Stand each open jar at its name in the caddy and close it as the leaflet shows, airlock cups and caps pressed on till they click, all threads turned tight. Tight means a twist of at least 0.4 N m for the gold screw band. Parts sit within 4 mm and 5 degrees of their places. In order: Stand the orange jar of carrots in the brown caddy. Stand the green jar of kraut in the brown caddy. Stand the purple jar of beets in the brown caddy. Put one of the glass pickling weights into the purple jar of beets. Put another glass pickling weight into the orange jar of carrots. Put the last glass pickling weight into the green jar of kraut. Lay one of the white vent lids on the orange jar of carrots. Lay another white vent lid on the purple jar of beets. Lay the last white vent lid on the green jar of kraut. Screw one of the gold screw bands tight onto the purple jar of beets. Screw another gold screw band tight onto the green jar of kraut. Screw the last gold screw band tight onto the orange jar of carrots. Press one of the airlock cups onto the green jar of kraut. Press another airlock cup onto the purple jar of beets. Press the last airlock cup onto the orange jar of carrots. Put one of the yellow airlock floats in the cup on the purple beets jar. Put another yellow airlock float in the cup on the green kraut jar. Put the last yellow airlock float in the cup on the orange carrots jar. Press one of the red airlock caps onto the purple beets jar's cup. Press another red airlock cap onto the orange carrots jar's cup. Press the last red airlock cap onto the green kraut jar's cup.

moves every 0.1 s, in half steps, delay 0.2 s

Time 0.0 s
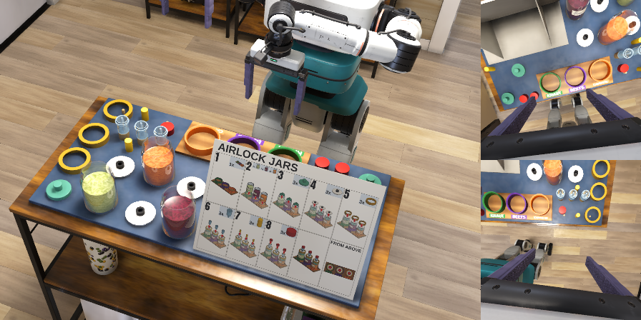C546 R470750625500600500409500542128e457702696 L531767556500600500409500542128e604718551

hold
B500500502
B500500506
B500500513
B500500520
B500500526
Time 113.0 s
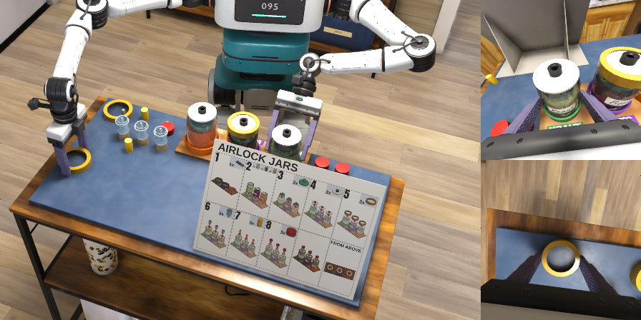C546 R393824550500600500533500594089e403744624 L543811550475564428406500533089e633749593

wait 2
R500490500
R500478500
R511452500500496500500e499476508
R525428500500490500500 Le496496499
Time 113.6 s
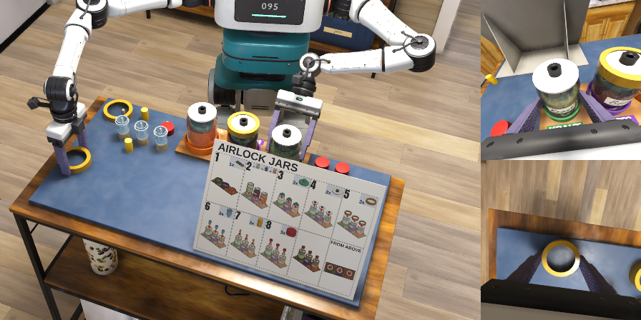C546 R393821550500600500533500594089e403744624 L543811550475564428406500533089e633749593

R549418500500480500500
R570424499502472501500
R585434500502466501500
R592444498503464499500
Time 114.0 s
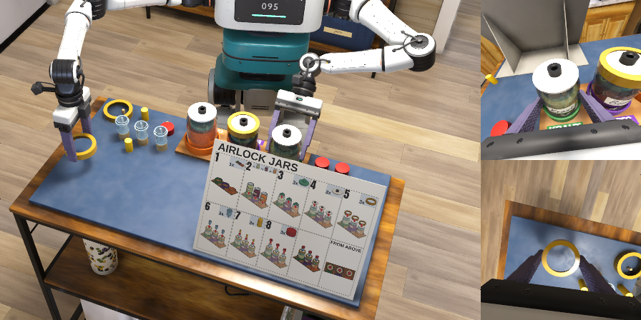C546 R401807550500600499522501598089e403738626 L543811550475564428406500533089e632748593

R594454499501462498500
R596460500501462498500
R596466500501462498500
R596468500501462498500e522474474
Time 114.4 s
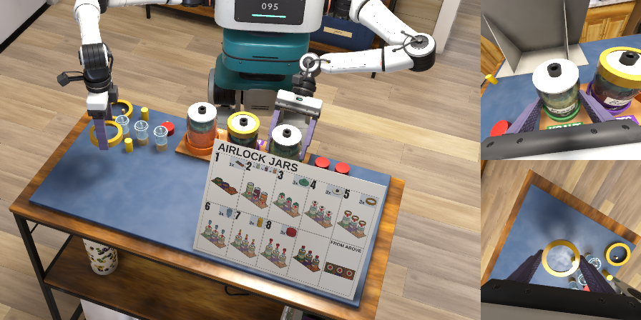C546 R424794550500600499490501600089e405733623 L543811550475564428406500533089e632748593

R594472499500462500500e525476471
R594474499500462500500e529480466
R596476500503462499500
R596478500501462498500
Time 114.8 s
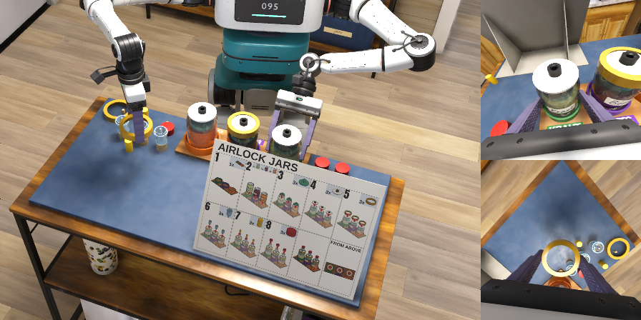C546 R445788550500600499462500592089e411728617 L543811550475564428406500533089e632748592

R594482499500462500500
R594482499500462500500
R594482499500464500500
R594484499501464498500
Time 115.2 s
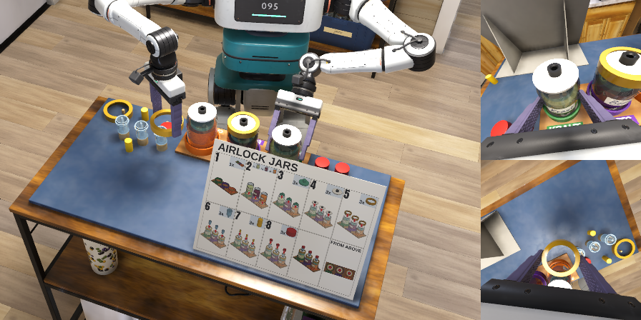C546 R466783551499600500436500577089e420725608 L543811550475564428406500533089e632748593

R596486500501462498500e552482467
R594486497498462499500
R594488497498462499500
R594490499501462498500
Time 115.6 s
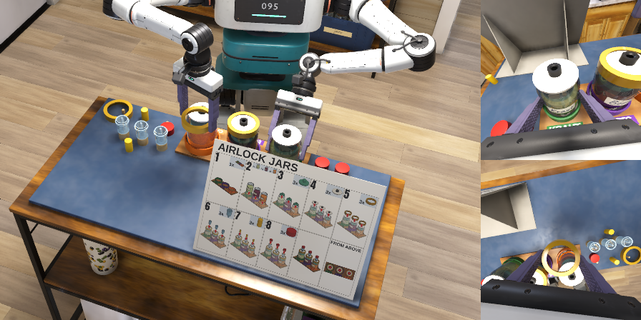C546 R487779550500600500417500555089e432721600 L543811550475564428406500533089e632748592

R594490499500462500500
R594492499500462500500
R596494500498462499500
R594496499498464499500
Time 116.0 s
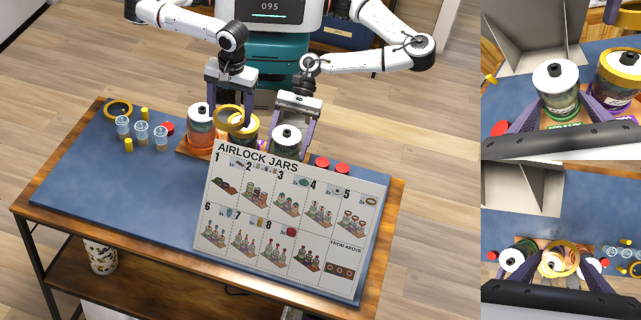C546 R508777551499600500404499528089e448720593 L543811550475564428406500533089e632748592

R594498499500464500500
R594500499501462498500e582500489
R590506498499464497500e579500494
R579510498498468499500
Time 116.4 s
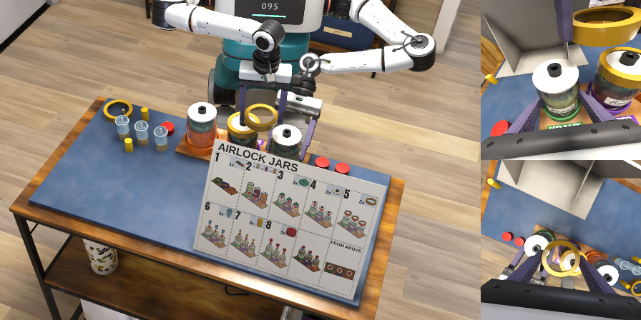C546 R529777551500600501400500500089e466720590 L543811550475564428406500533089e632748592

R556518498498478499500
R532522499498488499500
R511518500
R502510501
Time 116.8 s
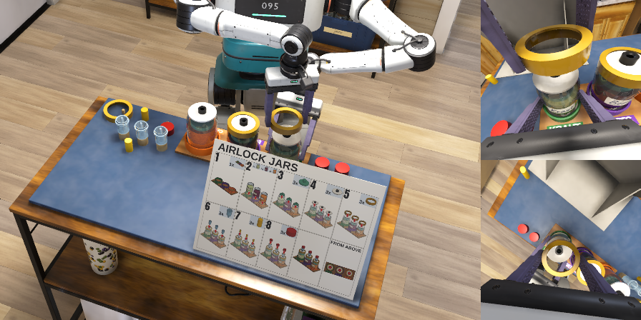C546 R542780551500600500402500483089e478722589 L543811550475564428406500533089e632748592

R500504500
hold
hold
R501504498
R501512498
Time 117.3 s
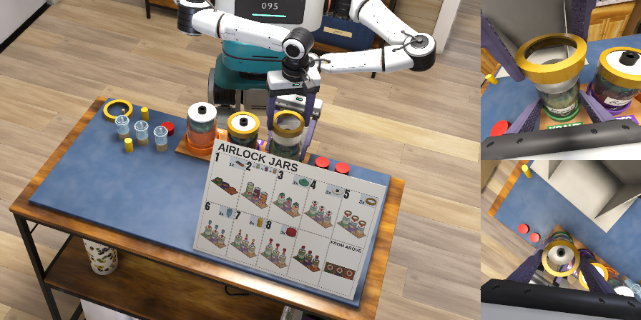C546 R543782551500600499402500482089e478723589 L543811550475564428406500533089e633748592

R501526496
R499534496
R501530498
R500522500
